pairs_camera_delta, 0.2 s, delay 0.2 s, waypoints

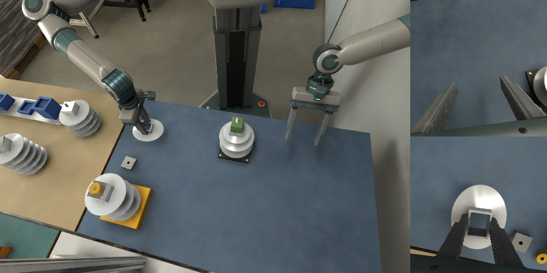R -240 -39 915, 10 47 88, -13 88 -45, 39. L 322 6 750, -4 84 55, -97 -17 19, 80. Camera 875, -10 -46 -88

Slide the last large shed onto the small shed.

R: position x=+97 y=-26 z=-81 rotation rx=+0.3 ry=-0.1 rz=-1.1 grip=-11 | L: position x=+0 y=+0 z=+0 rotation rx=+0.3 ry=+0.3 rz=+0.4
